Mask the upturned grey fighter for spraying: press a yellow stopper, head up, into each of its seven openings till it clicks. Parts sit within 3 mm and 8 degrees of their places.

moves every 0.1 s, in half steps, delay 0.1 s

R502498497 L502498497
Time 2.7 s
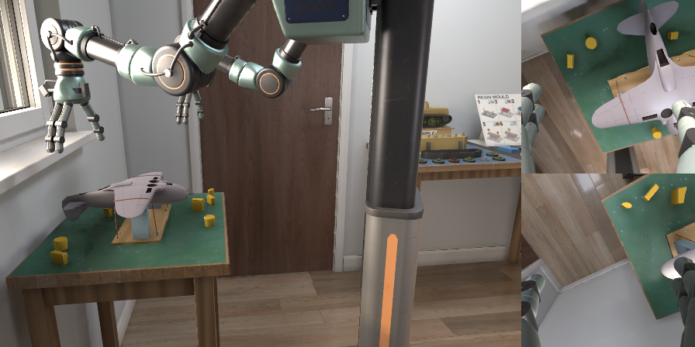C515 R443538582500600500471500404126t500425646i512574647m488574647e514507557 L394538475500600500529500596126t500575645i512426647m488426647e466497444

B500499502
B498497507
B497493514
R503496499 B495489522
B493485529
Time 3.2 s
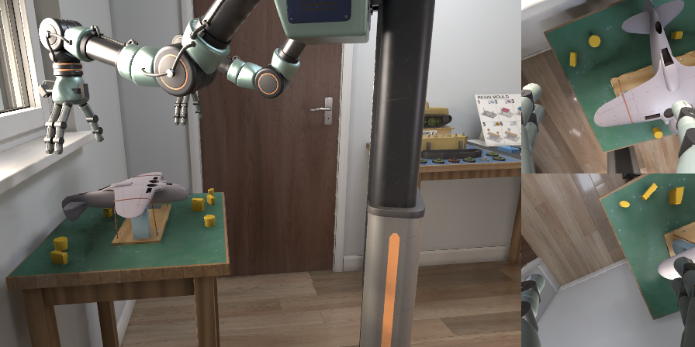C515 R441538580500600500473500404126t500425646i512574647m488574647e513507557 L395538472500600500527500596126t500575645i512426647m488426647e467497444

B492482535
B491478543
B490475549
B488473555
B487470560
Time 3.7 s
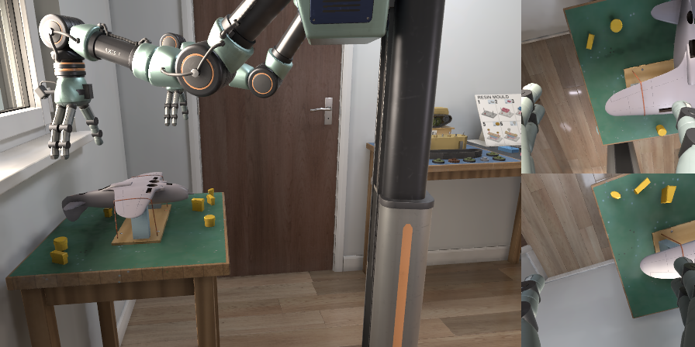C515 R432538573500600500488500401126t500425646i512574647m488574647e507507560 L403538459500600500512500599126t500575645i512426647m488426647e477497441

B486467566
B486465570
B485463574
L502498501 B485460578
B484459581
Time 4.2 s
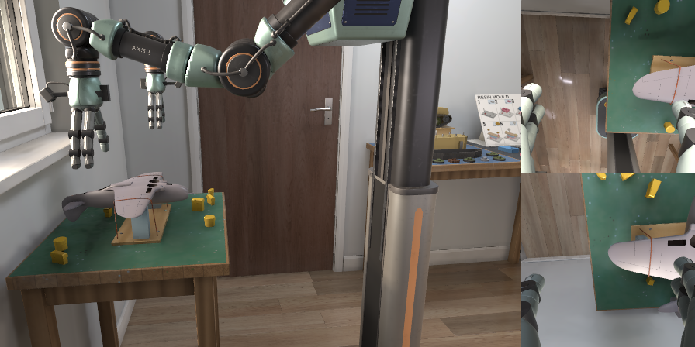C515 R420538556500600500513500401126t500425646i512574647m488574647e496507562 L420538438500600500487500599126t500575645i512426647m488426647e496497440

B483457585
B483457586
B483456587
B483455589
B483455588
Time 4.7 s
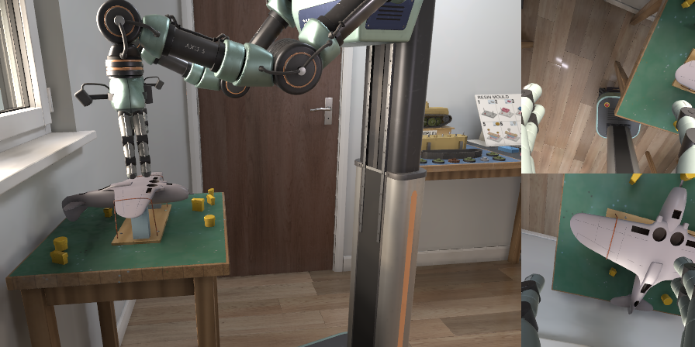C515 R411538535500600500540500408126t500425646i512574647m488574647e481507561 L444538422500600500460500592126t500575645i512426647m488426647e518497445

B483455590
B483456588
B483457585
B483459581
B484460579
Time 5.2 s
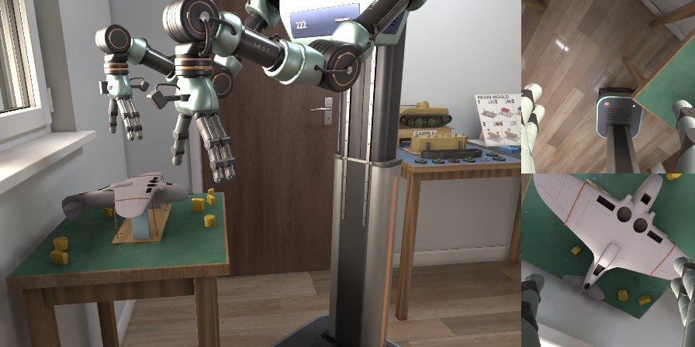C515 R409538506500600500569500427126t500425646i512574647m488574647e467507556 L478538411500600500432500573126t500575645i512426647m488426647e539497456

B485462575
B486464572
B486466569
B487469561
B488472556
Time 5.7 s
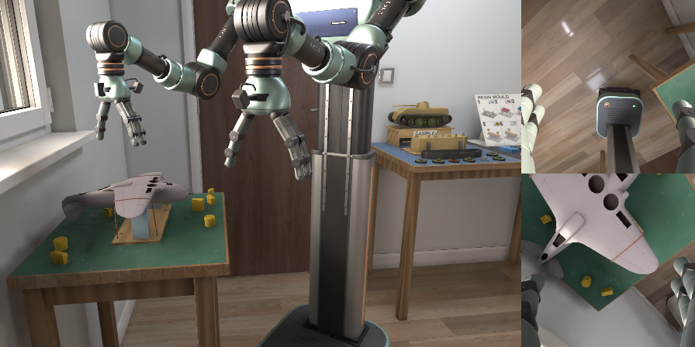C515 R414538485500600500585500447126t500425646i512574647m488574647e457507548 L506538411500600500415500553126t500575645i512426647m488426647e553497471

B489474551
B491478544
B492481538
B493485531
B494489524
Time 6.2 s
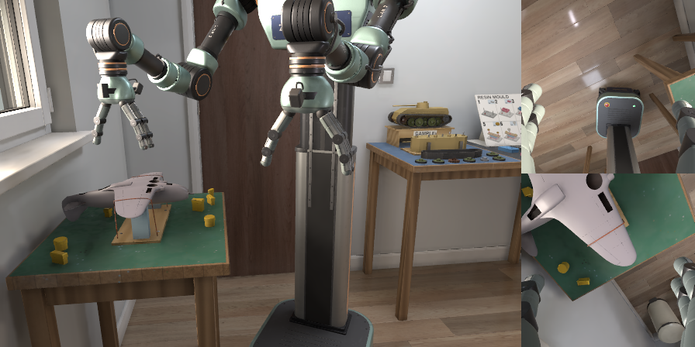C515 R420538473500600500593500462126t500425646i512574647m488574647e452507541 L523538415500600500407500538126t500575645i512426647m488426647e559497482

B496492516
B498495509
hold
hold
hold
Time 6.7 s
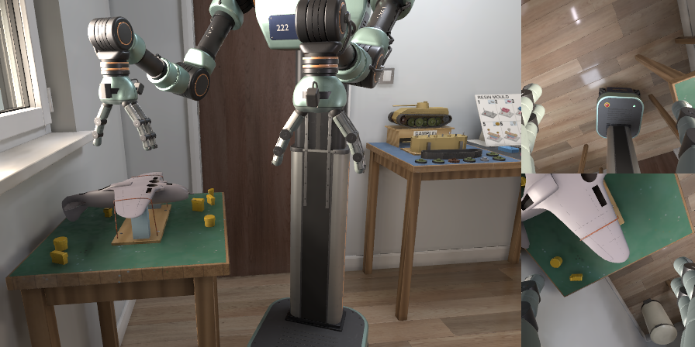C515 R422538470500600500594500466126t500425646i512574647m488574647e451507539 L527538416500600500406500534126t500575645i512426647m488426647e561497486

hold
hold
hold
hold
hold
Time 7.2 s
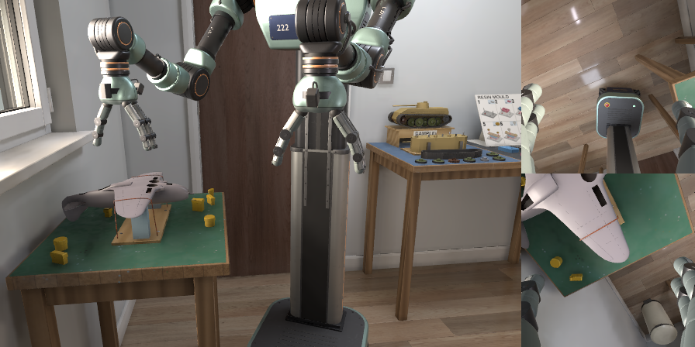C515 R422538470500600500594500466126t500425646i512574647m488574647e451507539 L527538416500600500406500534126t500575645i512426647m488426647e561497486

hold
R512510508t500507500i500493500m500493500
R521524516500496500500t500512500i500488500m500488500
R531538523500488500500t500511500i500489500m500489500
R536544526500482500500t500509499i500490499m500490499
R539546528500478500500t500507500i500489500m500489500
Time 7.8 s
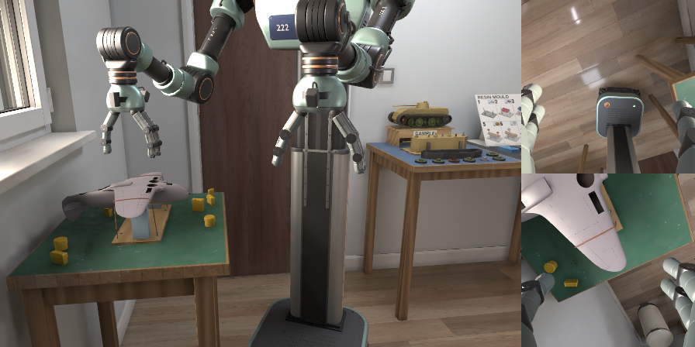C515 R426544473500600500596500471109t500436646i512562647m488562647e453510543 L527538416500600500406500534126t500575645i512426647m488426647e561497486

R541544529500476500500t500506500i500489500m500489500
R543536533500476500500t500506500i500488500m500488500
R548530537500478500500t500507500i500489500m500489500
R548528537500478500500t500507500i500489500m500489500
R548532537500476500500t500508500i500488500m500488500
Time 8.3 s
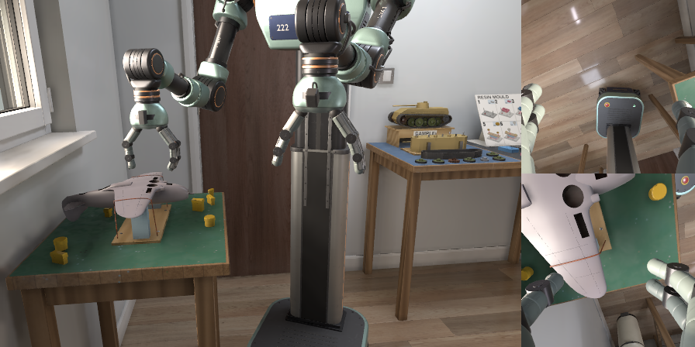C515 R437554481500600500600500491082t500446646i512546647m488546647e461516553 L527538416500600500406500534126t500575645i512426647m488426647e561497486

R545536533500476500500t500508500i500488500m500488500
R542536530500478500500t500509500i500490500m500490500
R542538530500478500500t500509500i500495500m500495500
R541540532500478500500t500509500i500496500m500496500
R541542532500478500500t500511500
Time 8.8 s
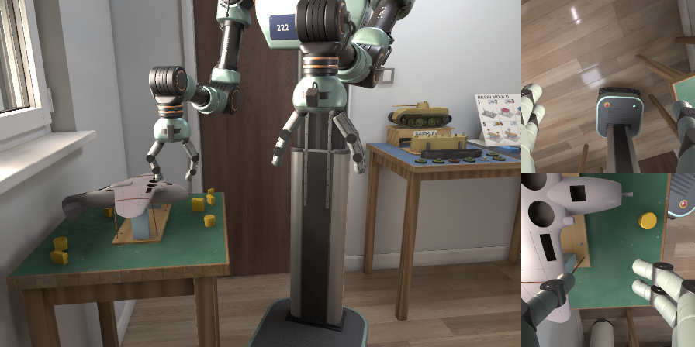C515 R448565489500600500599500512057t500459646i512532647m488532647e472521562 L527538416500600500406500534126t500575645i512426647m488426647e561497486

R541542529500476500500t500502499i500495499m500495499
R539542531500476500500t500503500i500499500m500499500
R539542531500478500500t500503499i500498499m500498499
R542544530500478500500t500509499i500496499m500496499
R539544528500478500500t500501500i500500499m500500499
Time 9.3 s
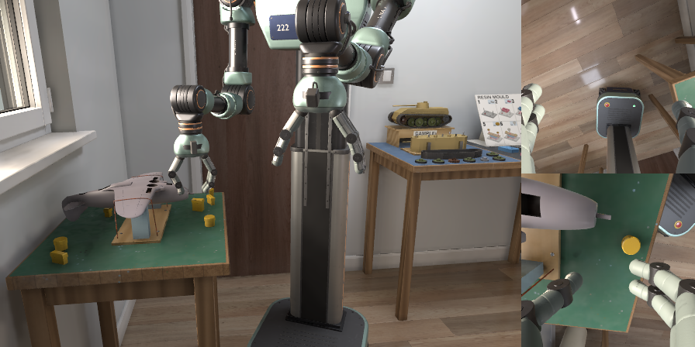C515 R458576497500600500594500533046t500466645i512529646m488529646e484523571 L527538416500600500406500534126t500575645i512426647m488426647e561497486

R534544528500478500500t500501501i500502501m500502501
R529544524500480500500t500499501
R519538515i500502501m500502501
R510530507497496501500
R503518502
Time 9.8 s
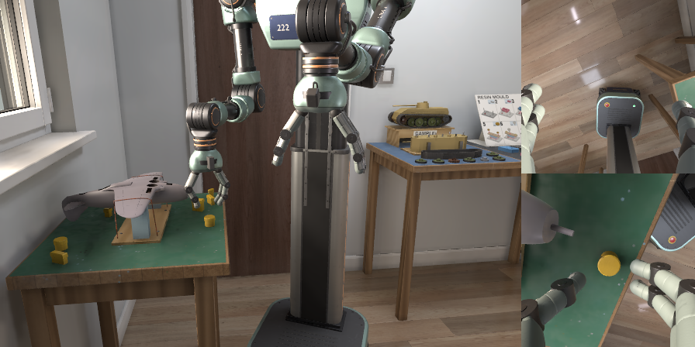C515 R465587502500600500589500546045t500469646i512530647m488530647e492523577 L527538416500600500406500534126t500575645i512426647m488426647e561497486

R502506501500500500500
hold
hold
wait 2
R501496503
hold
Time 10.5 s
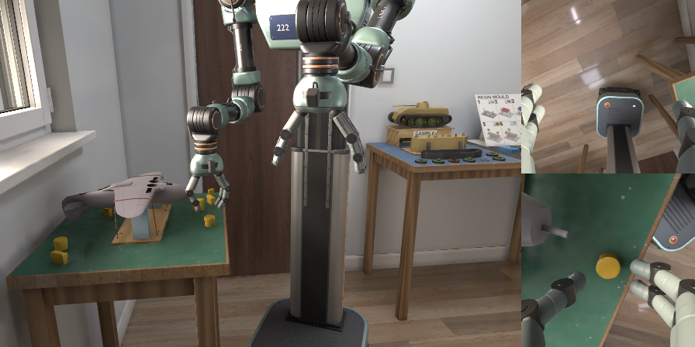C515 R465589502500600500588500547044t500469646i512530647m488530647e492522577 L527538416500600500406500534126t500575645i512426647m488426647e561497486

R501496503
hold
hold
hold
R503516499
R504534498t500505500i500495500m500495500
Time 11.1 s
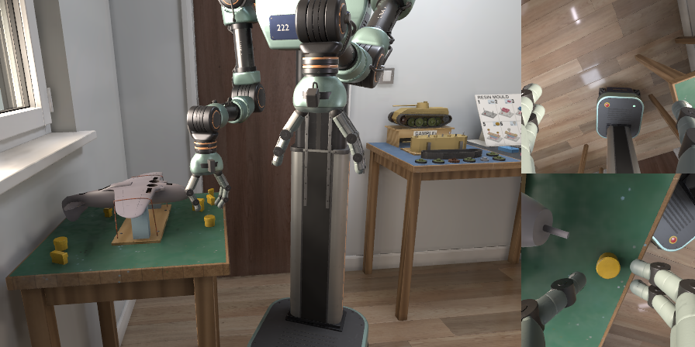C515 R465589502500600500588500547044t500469646i512530647m488530647e492522577 L527538416500600500406500534126t500575645i512426647m488426647e561497486

R503538499t500506500
R502532501t500506500i500495500m500495500
R502522501t500506500i500495500m500495500
R502512501t500506500i500495500m500495500
Rt500506500i500495500m500495500
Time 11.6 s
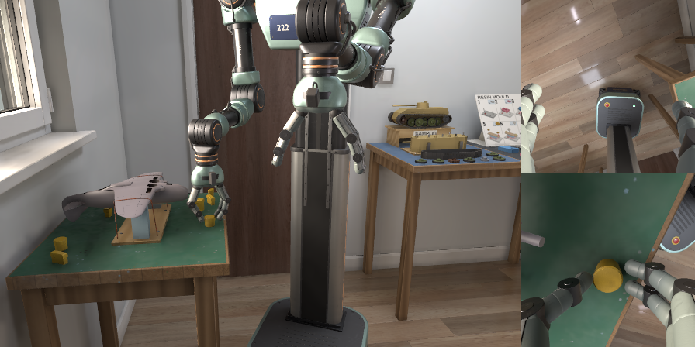C515 R465597502500600500588500547031t500476646i512524647m488524647e492523576 L527538416500600500406500534126t500575645i512426647m488426647e561497486

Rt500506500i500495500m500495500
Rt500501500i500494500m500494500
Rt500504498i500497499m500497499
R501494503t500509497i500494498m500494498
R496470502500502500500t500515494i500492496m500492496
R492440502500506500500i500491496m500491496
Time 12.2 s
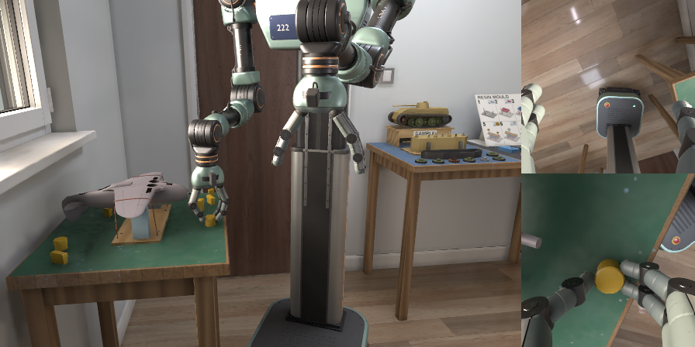C515 R465597502500600500588500547024t500480646i512520647m488520647e492523576 L527538416500600500406500534126t500575645i512426647m488426647e561497486

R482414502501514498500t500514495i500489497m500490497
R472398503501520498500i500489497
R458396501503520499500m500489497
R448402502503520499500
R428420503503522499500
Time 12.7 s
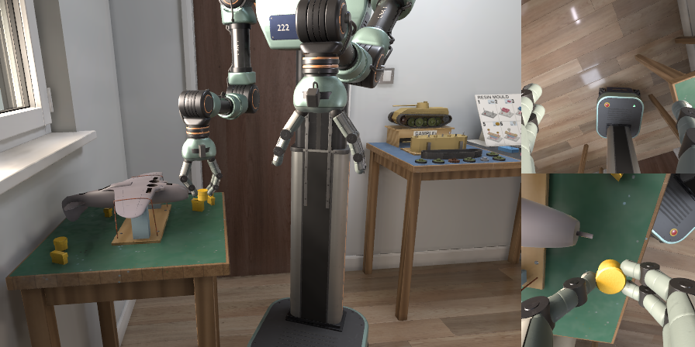C515 R459576502501600501594499535022t500481645i512520647m488520647e486523577 L527538416500600500406500534126t500575645i512426647m488426647e561497486

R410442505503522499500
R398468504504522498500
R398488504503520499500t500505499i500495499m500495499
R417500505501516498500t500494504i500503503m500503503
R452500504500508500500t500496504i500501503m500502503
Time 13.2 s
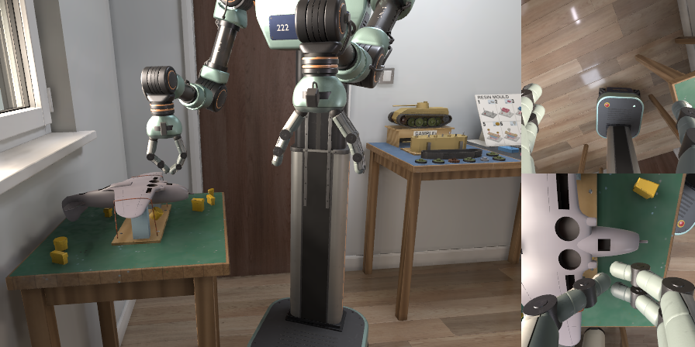C515 R437563503502600503598498517000t500494641i512510644m488509643e458518576 L527538416500600500406500534126t500575645i512426647m488426647e561497486

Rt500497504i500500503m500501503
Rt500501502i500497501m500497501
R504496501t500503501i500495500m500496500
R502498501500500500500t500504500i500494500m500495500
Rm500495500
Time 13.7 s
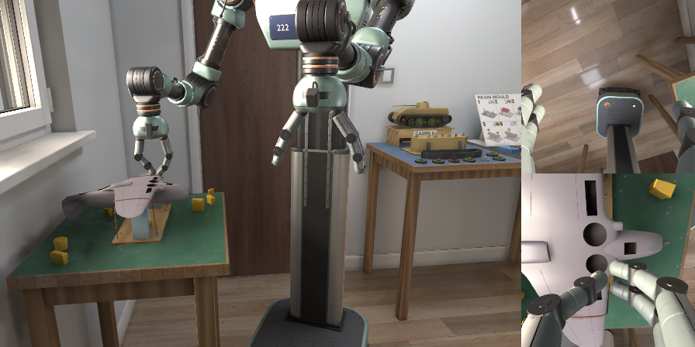C515 R431563503502600503599498514001t500491646i512509647m488509647e452516577 L527538416500600500406500534126t500575645i512426647m488426647e561497486

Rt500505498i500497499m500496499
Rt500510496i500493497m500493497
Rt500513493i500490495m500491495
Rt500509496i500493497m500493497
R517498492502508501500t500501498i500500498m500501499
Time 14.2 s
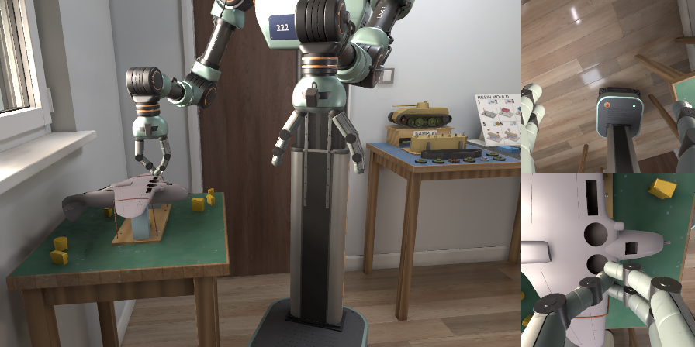C515 R430564503502600503599497513000t500497644i512504646m488505646e452515577 L527538416500600500406500534126t500575645i512426647m488426647e561497486

R534498482502520501500t500482502i500517501m500517502
R545500475502540504500t500467501i500526501m500527501
R545502475504558508500t500466501i500531501m500531501
R542508477506570509500t500477500
R539516481503574509500
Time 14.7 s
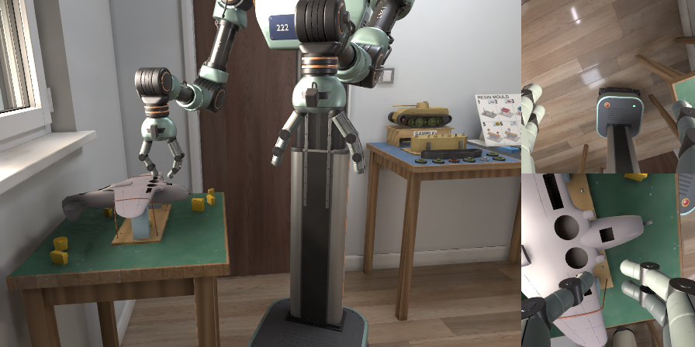C515 R438564498501600505599500487038t500471646i512525647m488526647e461519570 L527538416500600500406500534126t500575645i512426647m488426647e561497486

R537522481503574509500
R534526482503572509500i500502500
R532526481502572511500
R533528483502572511500
R533528483501572513500
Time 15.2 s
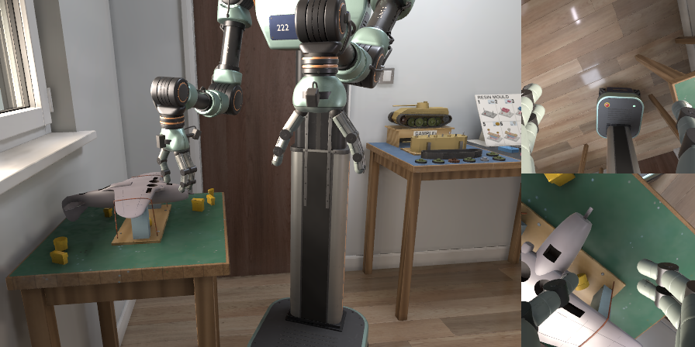C515 R447570493497600509570509430060t500461646i512537647m488538647e475521562 L527538416500600500406500534126t500575645i512426647m488426647e561497486

R531530482501574513500
R530530484500572514500
R529532486500572514500
R526530486498568513500
R523530487498564513500
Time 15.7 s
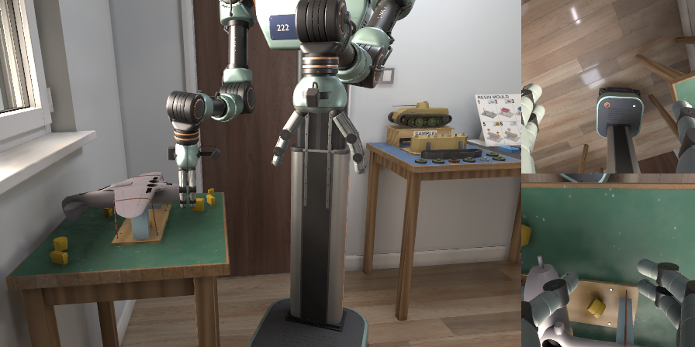C515 R454579489492599514512515402060t500461646i512537647m488538647e485521556 L527538416500600500406500534126t500575645i512426647m488426647e561497486

R518534491498548511500
R512538496498528506500
R507528500498514503500
hold
hold
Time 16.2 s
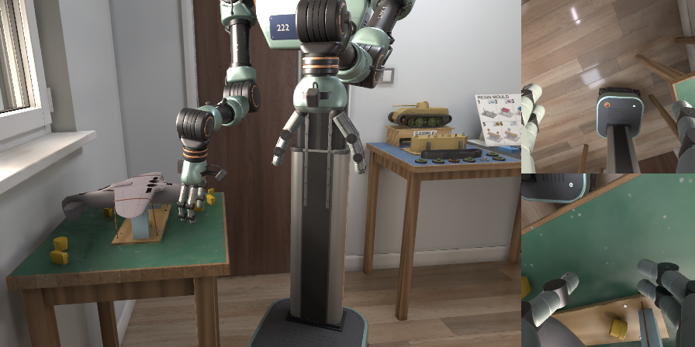C515 R458587486490598516475513404060t500461646i512537647m488538647e488520552 L527538416500600500406500534126t500575645i512426647m488426647e561497486

hold
R501476513500504500500t500507500i500493500m500493500
R500452529497510501500t500512500i500488500m500488500
R502440554493520500500t500512500i500488500m500488500
R504444580492528502500i500493500
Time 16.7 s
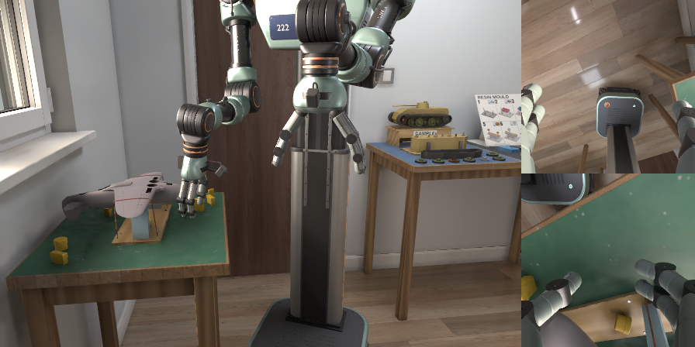C515 R458583488491598515472512405050t500466646i512533647m488533647e489521555 L527538416500600500406500534126t500575645i512426647m488426647e561497486

R506448595491532499500t500505499i500496499m500496499
R505452597491534499500t500503500i500497500m500497500
R504462602491536499500t500503499i500497499m500497499
R506478600493534500500t500508498i500494499m500494499
R506502600494534498500t500502500i500499500m500499500
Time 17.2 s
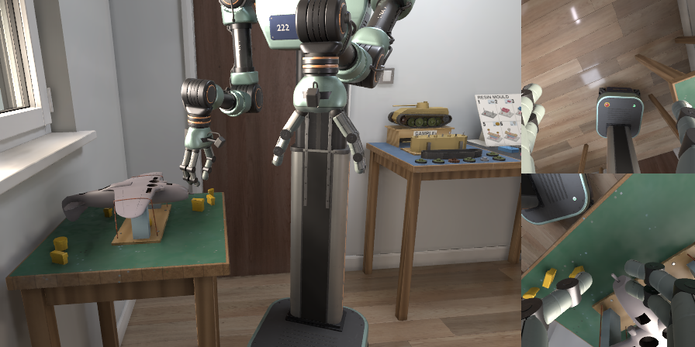C515 R459571511494599509446504416032t500475645i512524646m488524646e490522580 L527538416500600500406500534126t500575645i512426647m488426647e561497486

R506524600492534497500t500505499i500496499m500496499
R505542597492534497500t500499500i500500501m500500501
R506548595492534497500t500498501i500501501
R506550585493532496500m500501501
R505552575495530497500i500501500
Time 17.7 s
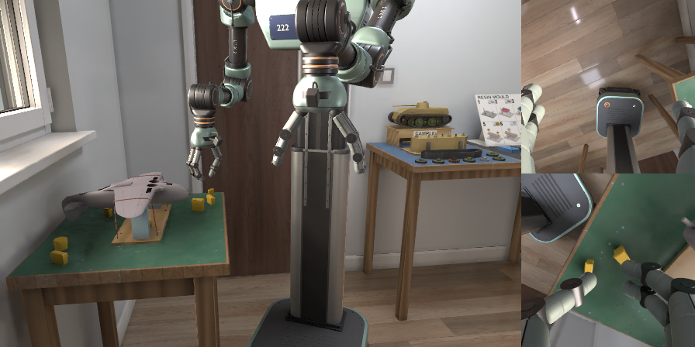C515 R460577536498600503423500436026t500479644i512521646m488522646e481513611 L527538416500600500406500534126t500575645i512426647m488426647e561497486

R503550553497522498500
R503544528497512498500
R502526511
R502510504
hold
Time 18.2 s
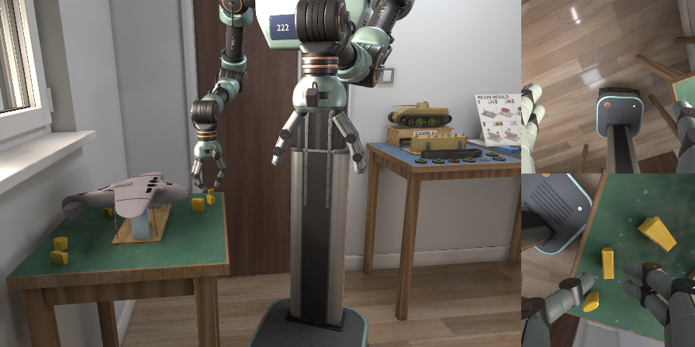C515 R460589547501600500414501449028t500477645i512522646m488522647e477506621 L527538416500600500406500534126t500575645i512426647m488426647e561497486

hold
R502514501
R503532499501502503500t500504500i500496500m500496500
R503538499t500505500m500495500
R503534499t500505500i500495500m500495500
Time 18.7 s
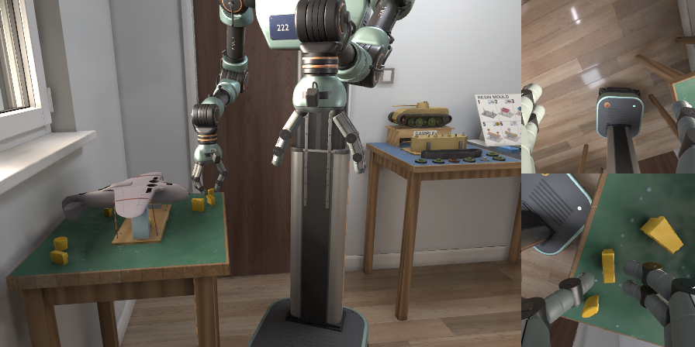C515 R461591547501600500414501449028t500477645i512522646m488522647e479508620 L527538416500600500406500534126t500575645i512426647m488426647e561497486

R502522501t500505500i500495500m500495500
R502510501t500505500i500495500m500495500
Rt500505500i500495500m500495500
Rt500505500i500495500m500495500
Rt500500499i500495500m500499500
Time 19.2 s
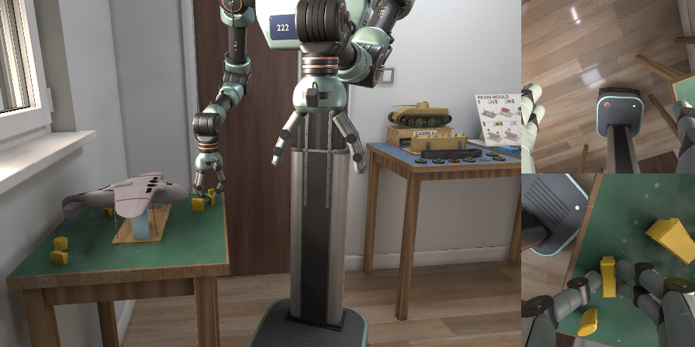C515 R461598547500600500414500450012t500485646i512515647m488514647e481509618 L527538416500600500406500534126t500575645i512426647m488426647e561497486

Rt500505498i500497499m500496498
R500494500t500510496i500494497m500493497
R493472496500502500500t500514494i500492496m500490496
R483448489500508500500
R467428478500514500500i500491496m500490496
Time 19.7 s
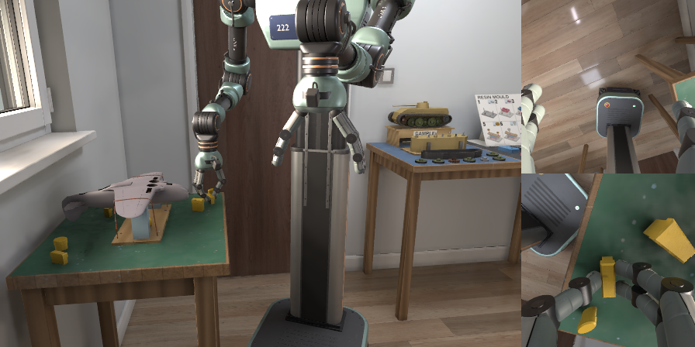C515 R460595547500600500413500450009t500487645i512513646m488513647e480509618 L527538416500600500406500534126t500575645i512426647m488426647e561497486

R450418467499520502500
R442418461499524502500t500512495
R438420459499524502500
R435422457500524500500
R432426455501524503500
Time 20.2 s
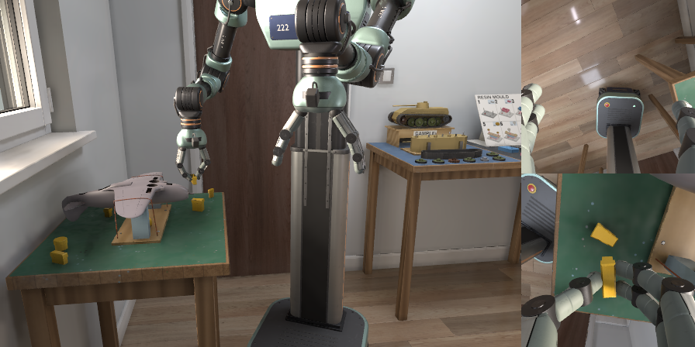C515 R448576538499600500406499466009t500487645i512513646m488513647e458505616 L527538416500600500406500534126t500575645i512426647m488426647e561497486

R428444452501524503500
R430466453499522502500
R437484458499516502500
R448496466499512502500
R468506479
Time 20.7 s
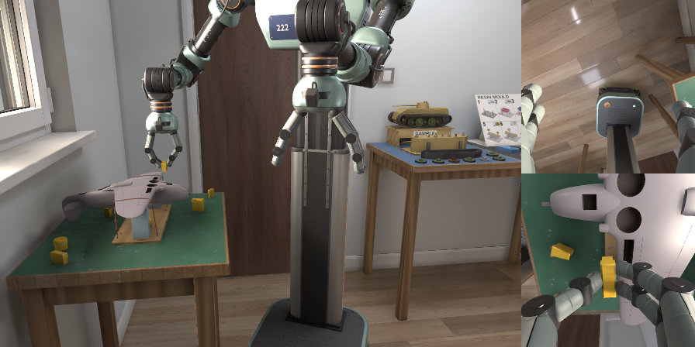C515 R429564526498600500401498485009t500487645i512513646m488513647e438499605 L527538416500600500406500534126t500575645i512426647m488426647e561497486

R485508490
R498506496
hold
hold
hold
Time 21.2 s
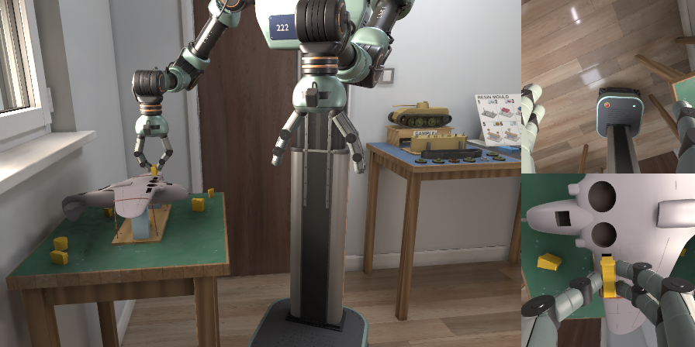C515 R424566522497600500401497487009t500487645i512513646m488513647e438502601 L527538416500600500406500534126t500575645i512426647m488426647e561497486

R503502502501500503500
R503506502502500504500
R505510503
R503510502
R503512502
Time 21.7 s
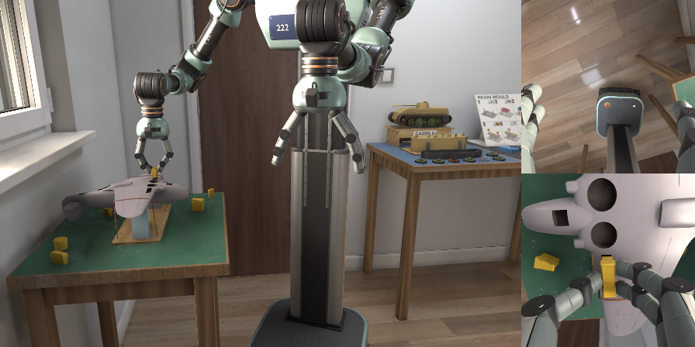C515 R425568522496600501401496487009t500487645i512513646m488513647e440503600 L527538416500600500406500534126t500575645i512426647m488426647e561497486

R502512501
R502508501
hold
hold
R503498502
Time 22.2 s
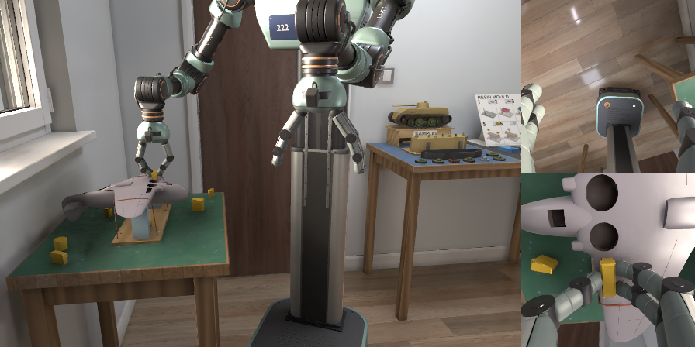C515 R424570522496600501401496487009t500487645i512513646m488513646e442505600 L527538416500600500406500534126t500575645i512426647m488426647e561497486

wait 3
R503498502
hold
hold
Rt500506498i500495498m500495498
R503500502t500501500i500499500m500499500
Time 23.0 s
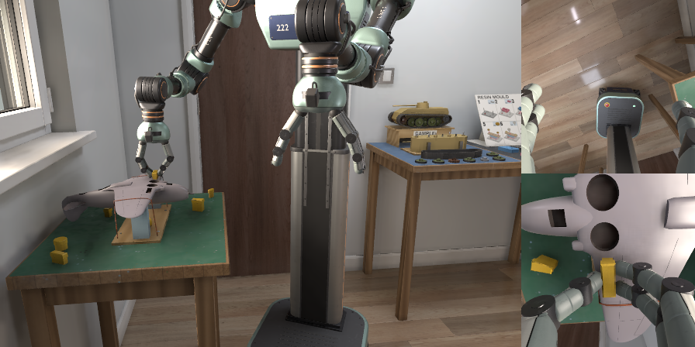C515 R425570522496600501401496487009t500487645i512513646m488513646e442505600 L527538416500600500406500534126t500575645i512426647m488426647e561497486

Rt500498500i500501500m500501500
Rt500497500i500503500m500503500
R502496501t500496500i500504500m500504500
R502492501t500497500
R502484501m500503500
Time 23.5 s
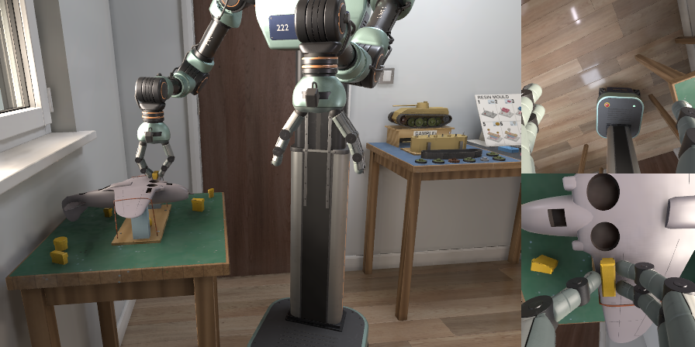C515 R425570522496600501401496487015t500484645i512516646m488516647e443505600 L527538416500600500406500534126t500575645i512426647m488426647e561497486

R500478500t500498500
R493478500499500497500i500501500
R486480500498500496500
R478488500499500494500
R478498500499500494500
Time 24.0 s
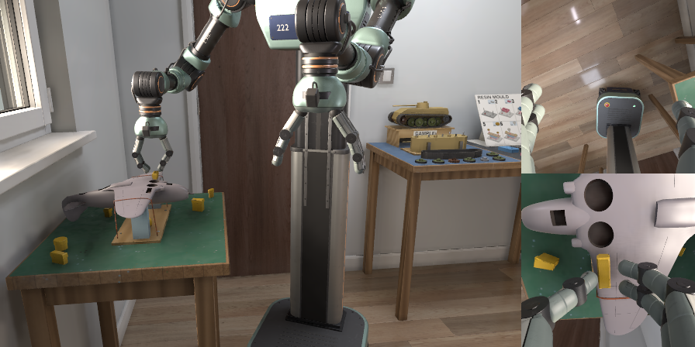C515 R423566522497600500401497487021t500481646i512518646m488518647e438501600 L527538416500600500406500534126t500575645i512426647m488426647e561497486

R488512504
R497524508
R505528511500500500500
R501532513t500498501
R497532512t500495503
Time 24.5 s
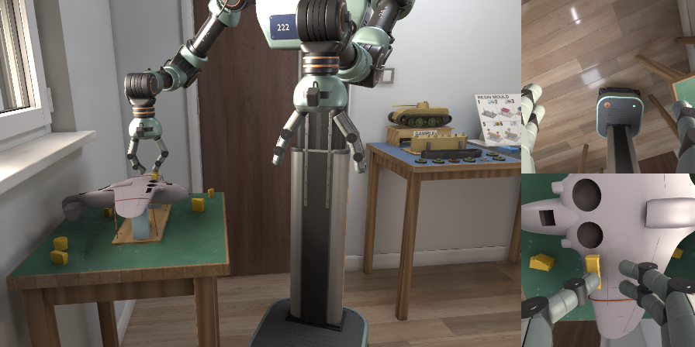C515 R421567522500600499401500487018t500484643i512519646m488518647e436500600 L527538416500600500406500534126t500575645i512426647m488426647e561497486

Rt500492505
Rt500490506
Rt500488507
R491524511t500487507
R491504506t500486507
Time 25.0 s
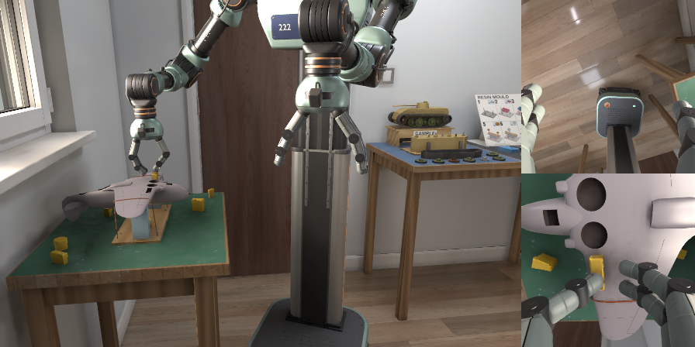C515 R421568522501600499401501487015t500486642i512519646m488518647e436500600 L528538416500600500406500534126t500575645i512426647m488426647e561497486

R495484504t500482506i500504500m500504500
R515476517502504501500t500482505
R538474537499510502500t500490501i500503500m500503500
R560484562499520502500t500504498
R574496573499528502500t500509497
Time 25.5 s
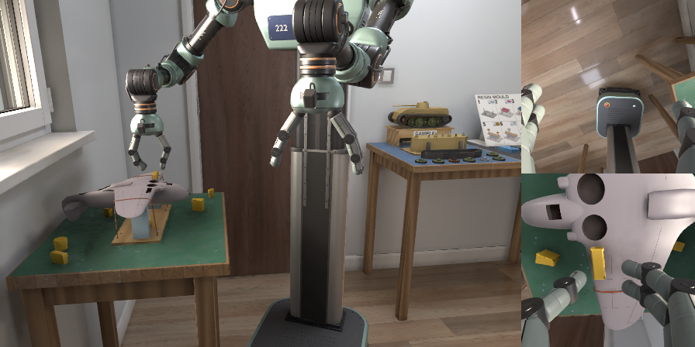C515 R423564525501600500400501491037t500468649i512522647m488522647e432494604 L526538416500600500406500534126t500575645i512426647m488426647e561497486

R576512577500532500500
R573526575500534500500
R569538573501534498500
R568544572501534498500
R566548570500534500500
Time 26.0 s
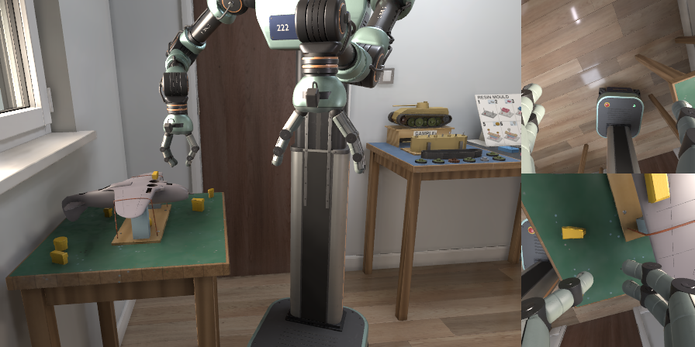C515 R441569544500600500402500518029t500476646i512522647m488522647e434484619 L527538416500600500406500534126t500575645i512426647m488426647e561497486

R567550569500534500500
R564552567500532500500
R554550555500528500500
R538550540500520500500
R523546523502512501500
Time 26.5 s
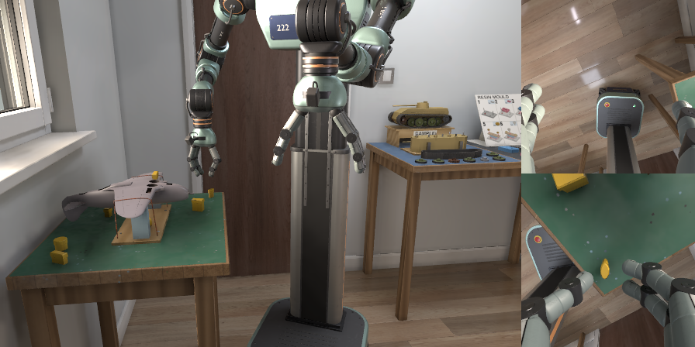C515 R457582561500600500411500546029t500476646i512522647m488522647e459489633 L527538416500600500406500534126t500575645i512426647m488426647e561497486

R511526509
R503508502500500500500
hold
R502498501
R502500501
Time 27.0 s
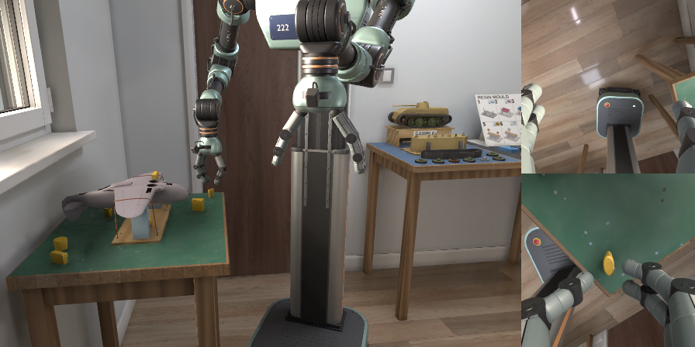C515 R459588564500600500413500550029t500476646i512522647m488522647e468493634 L527538416500600500406500534126t500575645i512426647m488426647e561497486

R502516501500498500500
R501532498500496500500t500505500i500496500m500495500
R501538498t500506500i500495500
R502532501t500506500m500495500
R501522503t500506500i500495500m500494500
